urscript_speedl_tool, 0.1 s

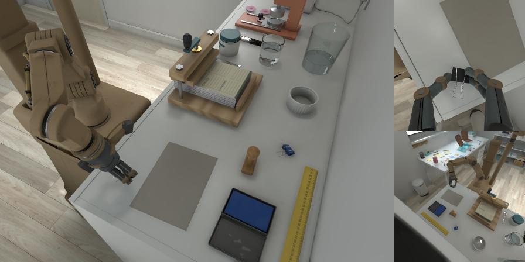R -164 526 313, 30 94 15, 68 -10 -73, 23, tips 0 -20 122, 10 16 122, -10 20 123. Camera 1440, 1 77 64, 100 -1 0

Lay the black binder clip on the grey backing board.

speedl(in_tool([0.097, 0.184, 0.064, -0.30, -0.08, 0.79]), a=5)
rq_move(236)
set_thumb([0.000, 0.000, 0.000])
set_index([0.000, 0.000, 0.000])
set_middle([0.000, 0.011, 0.002])
